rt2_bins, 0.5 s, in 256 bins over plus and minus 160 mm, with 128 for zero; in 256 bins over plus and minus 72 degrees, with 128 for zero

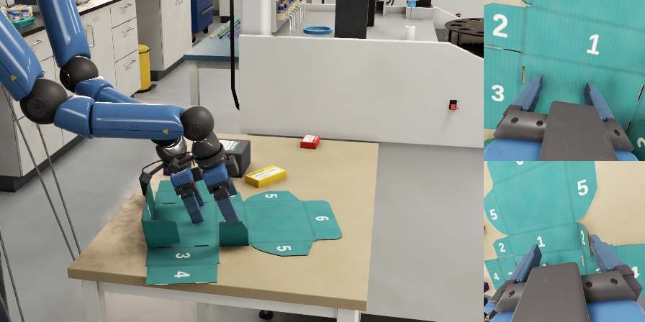R 627 -68 97, 26 25 -93, 25 -95 -19, 94. L 514 45 18, 31 8 -95, 26 -97 0, 79. Base. Camera 950 -1414 746, -20 91 -37, 98 21 -1

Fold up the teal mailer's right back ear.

0 128 147 115 141 128 127 92 127 129 128 128 128 128 38 128 128 128
